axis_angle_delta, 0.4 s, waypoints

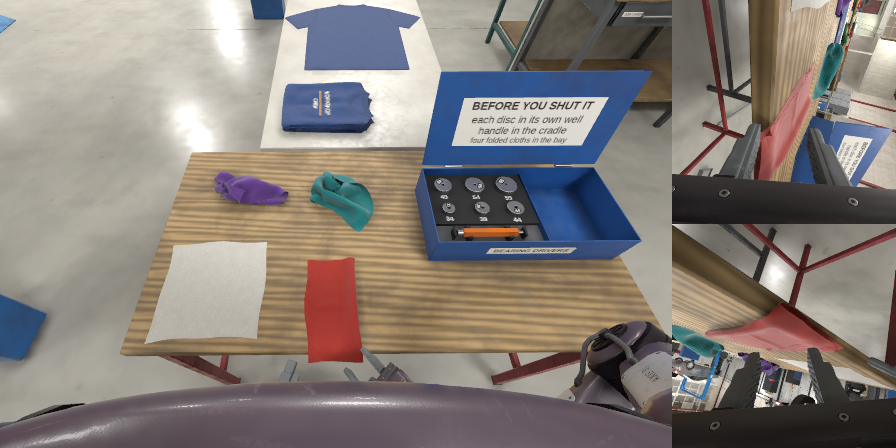R 240 -47 46, 70 45 -55, -68 66 -33, 44. L 223 93 33, 91 -27 -33, 34 0 94, 44. Base. Head 0 56. Camera 123 0 750, 56 0 -83, 0 -100 0

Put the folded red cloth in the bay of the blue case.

right position: -0.6 -0.6 -2.2; rotation: -0.72 -0.68 0.16 26.3
left position: 0.1 -3.1 -2.7; rotation: 0.01 -1.00 0.00 5.5
base: 0.0 0.0 0.0
